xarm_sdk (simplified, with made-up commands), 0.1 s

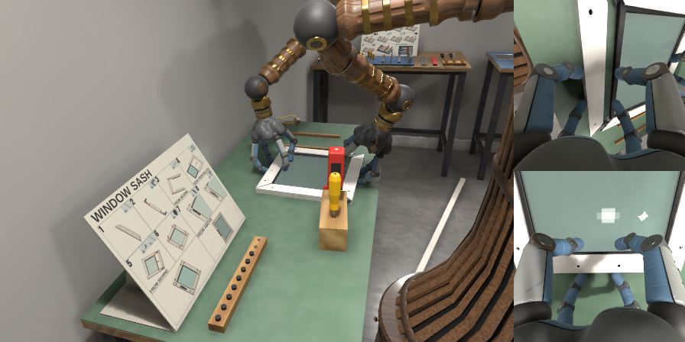R 696 -81 30, -22 2 -97, 76 63 -16, 84, tips 0 -52 179, 51 0 179, 0 52 179, -52 0 179. L 430 -52 36, 44 -5 -90, 71 63 31, 83, tips 0 51 179, 52 0 179, 0 -52 178, -52 0 179. Base. Camera 442 1147 653, 23 -86 -46, -97 -23 -6
right.set_servo_cartesian([695.7, -81.0, 30.3, -170.7, -9.1, 128.0])
right.set_gripper_position(365)
right.move_thumb(0.0, -51.7, 178.5)
right.move_index(51.3, 0.0, 178.8)
right.move_middle(-0.2, 51.9, 178.7)
right.move_ring(-52.4, 0.5, 178.7)
left.set_servo_cartesian([429.8, -51.6, 35.7, 160.9, 18.0, 125.5])
left.set_gripper_position(363)
left.move_thumb(0.0, 51.4, 178.7)
left.move_index(51.8, -0.1, 178.9)
left.move_middle(0.2, -51.6, 178.5)
left.move_ring(-51.8, -0.3, 178.8)
base.move(0.0, 0.0, 0.0)

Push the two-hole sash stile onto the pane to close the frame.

right.set_servo_cartesian([694.9, -81.3, 30.2, -170.7, -9.2, 127.6])
right.move_index(51.8, 0.0, 178.6)
right.move_middle(0.2, 51.8, 178.7)
right.move_ring(-51.4, -0.1, 178.3)
left.set_servo_cartesian([429.8, -51.7, 35.7, 160.9, 18.0, 125.5])
left.move_index(52.1, -0.2, 179.1)
left.move_middle(0.0, -51.4, 178.4)
left.move_ring(-51.9, -0.3, 178.7)
